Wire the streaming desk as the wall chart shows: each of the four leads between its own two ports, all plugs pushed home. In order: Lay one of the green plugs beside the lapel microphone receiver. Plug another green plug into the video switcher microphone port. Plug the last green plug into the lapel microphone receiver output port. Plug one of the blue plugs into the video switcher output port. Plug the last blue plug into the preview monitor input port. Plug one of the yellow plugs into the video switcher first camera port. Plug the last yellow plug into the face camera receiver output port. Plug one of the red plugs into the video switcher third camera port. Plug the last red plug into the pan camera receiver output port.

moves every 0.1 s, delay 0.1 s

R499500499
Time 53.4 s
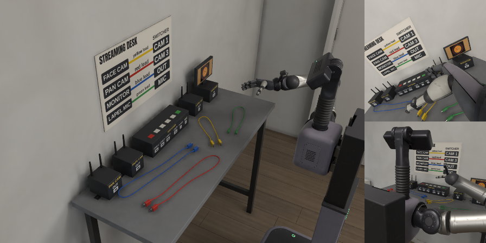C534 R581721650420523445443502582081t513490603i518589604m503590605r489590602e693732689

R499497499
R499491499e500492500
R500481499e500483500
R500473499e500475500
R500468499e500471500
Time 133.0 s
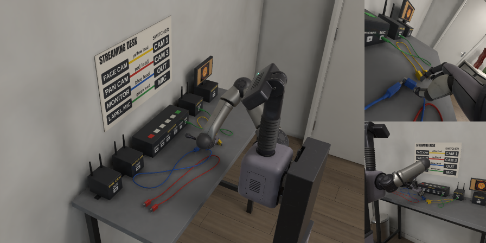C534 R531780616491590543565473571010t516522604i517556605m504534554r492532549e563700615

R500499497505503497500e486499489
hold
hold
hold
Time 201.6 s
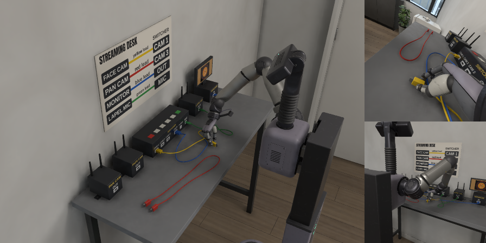C534 R538786631524593471423500436000t515531604i519551607m504534554r492532549e596694656

R511502494
R506504496
hold
hold
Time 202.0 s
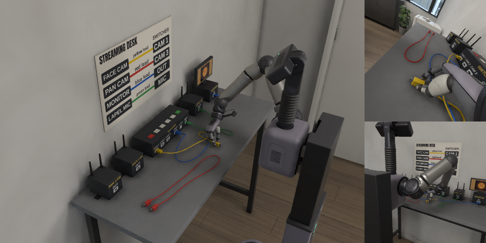C534 R542785630524593471423500437000t514531604i519551607m504534554r492532549e599692656

R500500499
hold
hold
Rt504490500i500502500
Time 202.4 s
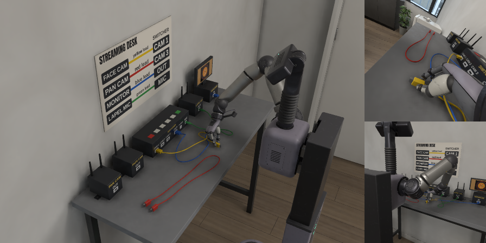C534 R542786630524593471423500436000t514532604i519551607m504534554r492532549e599693656

Rt508491499i500503500
Rt509491499i500504501
Rt502494500i500502500
Rt496498501i499502500
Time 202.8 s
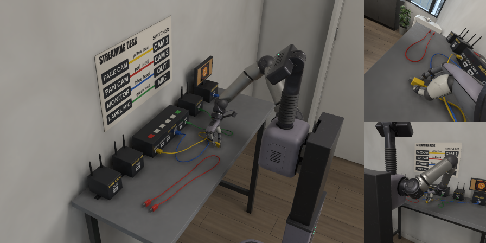C534 R542786630524593471423500436008t521523604i519554607m504534554r492532549e599693657

Rt494501501i499503500
Ri499503500
hold
hold
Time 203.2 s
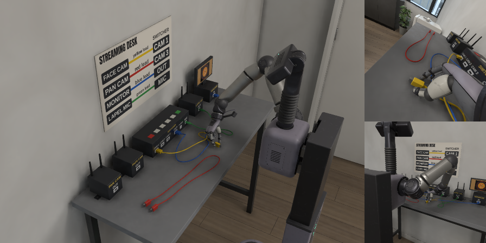C534 R542786630524593471423500436011t517522605i518557607m504534554r492532549e599693657

R500490500499500501500i500500499
R500482502497500504500e512494500
R502482506492500510500i500499499
R502487511486500517500i500498499
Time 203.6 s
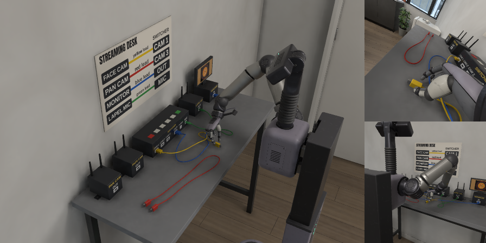C534 R542782630521593469423496436011t516522605i518557606m504534554r492532549e600692656

R503493515481500522500
R502496517481500523500
R502498512487500517500
hold
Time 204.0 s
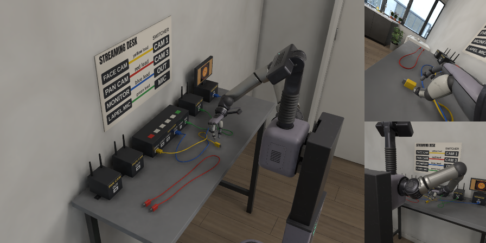C534 R542779635497586449429462441010t516522605i518555605m504534554r492532549e615706667

hold
R499499498499500500500
hold
hold
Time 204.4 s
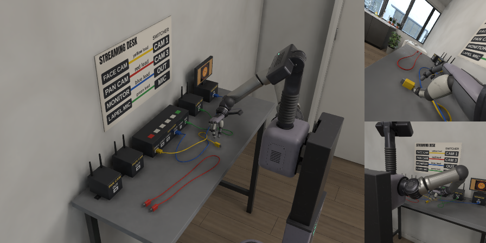C534 R542779635495585447430459442010t516522605i518555605m504534554r492532549e616707668

hold
Rt501510500i500506500
Rt502513498
Rt502514497i500507500
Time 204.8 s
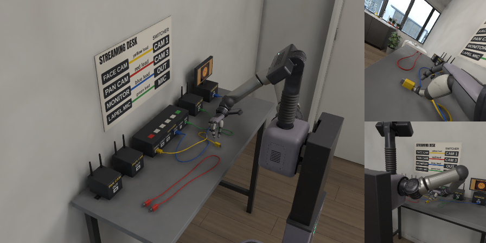C534 R542779635495585447430459442004t517530604i518560605m504534554r492532549e616707668

Rt501512496i500507500
Rt501508498i500506500
hold
hold
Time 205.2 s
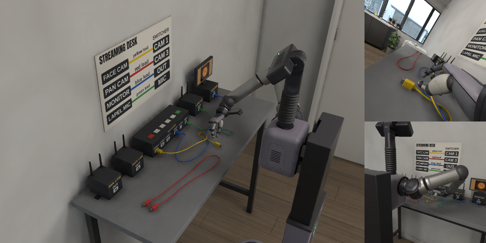C534 R542779635495585447430459442000t519541601i518567605m504534554r492532549e616707668

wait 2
R498504499501495499500
R497509498501489499500
R496513498501488499500
R496515498501490499500
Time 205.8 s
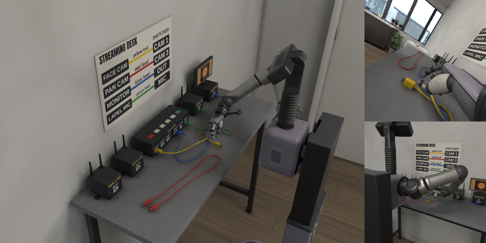C534 R542780635498585447433460438000t519542601i518567605m504534554r492532549e613707668

R498514498
R499514498
R499511497500499500500
R498508497
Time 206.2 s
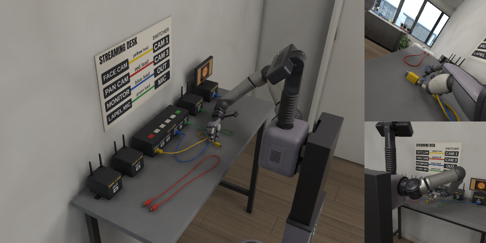C534 R541786635504585448438461432000t519542601i518567605m504534554r492532549e606710668

hold
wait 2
R501500499
hold
R500500499
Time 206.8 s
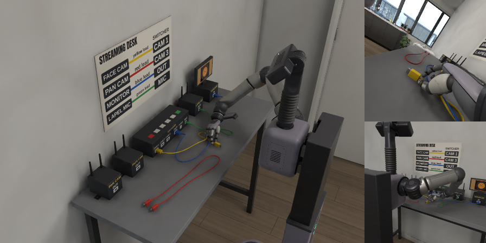C534 R541788635504585448438461432000t519542601i518567605m504534554r492532549e605712668

hold
Ri500494500
Ri501496501
Ri501496501
Ri500495501
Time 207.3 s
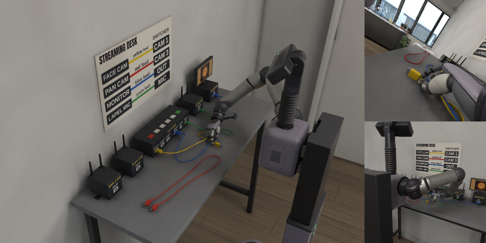C534 R540788635504585448438461432000t519542601i518563606m504534554r492532549e605712668

Ri499494500
Ri499493499
Ri500494499
Ri500491498
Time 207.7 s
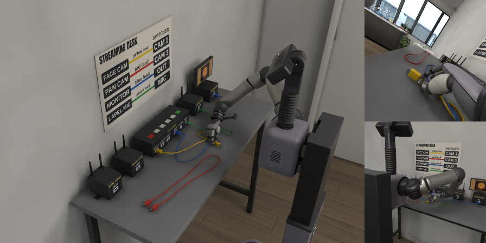C534 R540788635504585448438461432000t519541601i518557606m504534554r492532549e605712668

Rt500502499
Ri499491498
Rt499505497i499491497
Rt500506497i499491497
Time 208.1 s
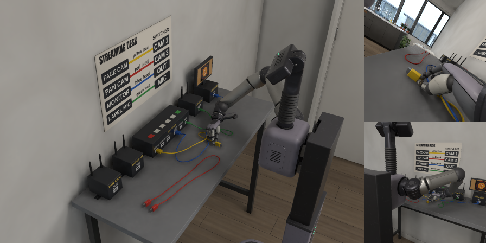C534 R540788635504585448438461432000t519540602i518555606m504534554r492532549e605712668

Rt501507496
hold
R500497499
R500487499500501500500
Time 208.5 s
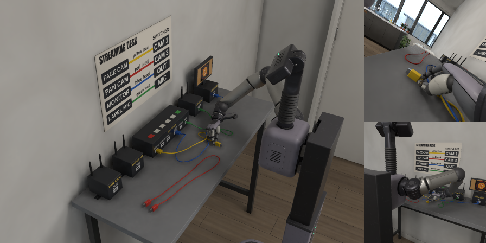C534 R541788635504585448438461432000t518541601i517555605m504534554r492532549e605712668

R499477499501503499500
R495475498501508495500
R491480497502514491500
R488487496502518489500
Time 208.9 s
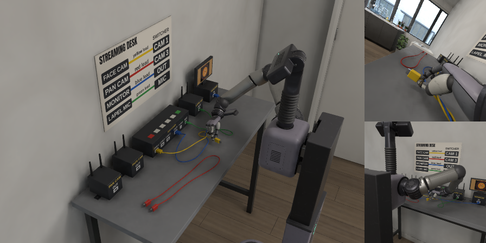C534 R540781635504586448433464435000t518541601i517554605m504534554r492532549e608708667

R486491496503521487500
R486493496503523487500e497477488
R486493496503523486500
R486494496503523486500
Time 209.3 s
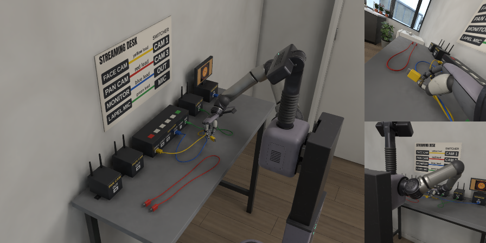C534 R535778634504587450414477454000t518541601i517554605m504534554r492532549e608701664

R485494496503523486500
R485494496503524486500
R485493496503524487500
R485493496503523487500
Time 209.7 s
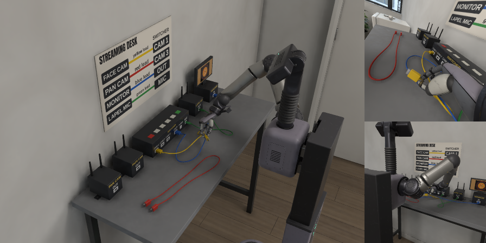C534 R529776633505587452401497484000t518541601i517554605m504534554r492532549e603690656

R486494496503523486500
R486494496503523486500
R485494496503523486500
R485493496503523487500
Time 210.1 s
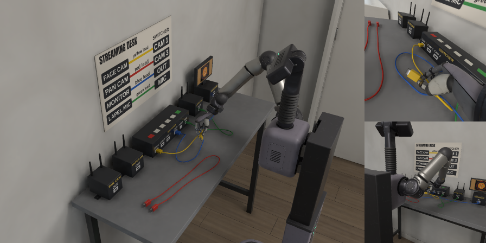C534 R525774632506588453401512508000t518541601i517554605m504534554r492532549e598683647

R485493496503523487500
R485493495503523486500
R485494495503523486500
R485494496504524486500
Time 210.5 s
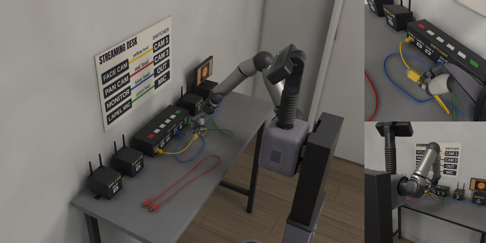C534 R519772630508588453413529539000t518541601i517554605m504534554r492532549e584675623

R486494496504522487500
R490496497503516491500
R495497498
hold
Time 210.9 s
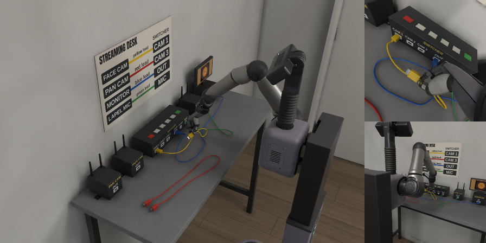C534 R515771630510589455426537557000t518541601i517554605m504534554r492532549e577676607

hold
hold
hold
B499506500
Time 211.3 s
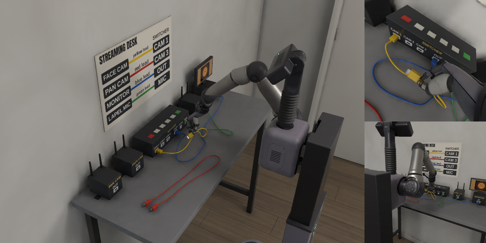C534 R515771630509589455427537557000t518541601i517554605m504534554r492532549e577676606

B497517500
R499499497500500500500 B495530500
B493541501
B491550501
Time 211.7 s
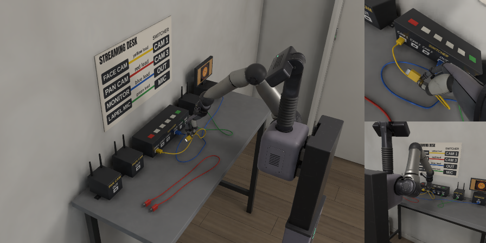C534 R512771622509588454427537557000t518541601i517554605m504534554r492532549e574676599

B490557501
B489560501
B489561501
B490559500
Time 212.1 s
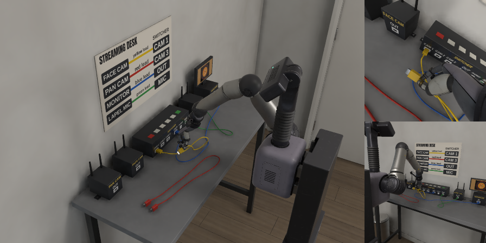C534 R502771597510588454427537557000t518541601i517554605m504534554r492532549e565676576

B491554500
B492546501
B493536501
R502500502 B496524500
